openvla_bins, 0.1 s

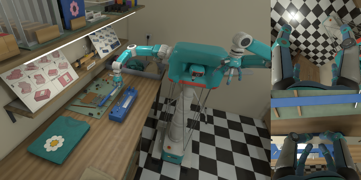R -158 -27 1429, -4 81 59, 93 -19 32, 24, tips 0 -18 122, 19 0 122, 0 19 122, -20 0 122. L 525 -77 914, -4 82 58, -96 -20 22, 126, tips 0 73 123, 73 0 123, 0 -73 123, -73 0 123. Base. Camera 1773, 4 -81 -58

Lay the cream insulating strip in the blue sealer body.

138 137 116 127 126 126 19 128 128 128 128 128 128 128 128 128 128 128 128 128 128 128 128 128 128 255 128 128 128 128 128 128 128 128 128 128 128 128 128 128 128
